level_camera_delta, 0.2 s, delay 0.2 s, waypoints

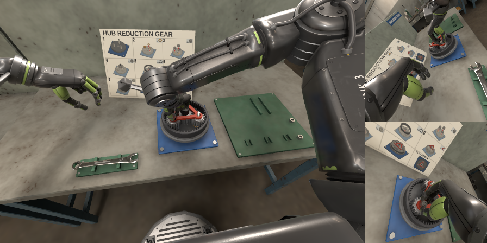R -32 384 352, 0 100 0, 30 0 96, 10, tips 13 33 124, 24 58 125, 6 57 125, -10 43 56, -22 42 51. L -290 318 340, 16 98 8, -86 18 -48, 26, tips 15 -26 124, 23 -67 126, 6 -67 125, -10 -40 66, -21 -39 59. Base. Head -9 50. Camera 489, 0 77 64, 100 0 0

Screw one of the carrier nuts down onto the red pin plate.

R500501500499600499490t503510497i499494498m499497499r500500500l501499501 L501500501500501499499t500500500i500500500m500500501r500500499l500500500 B500500500
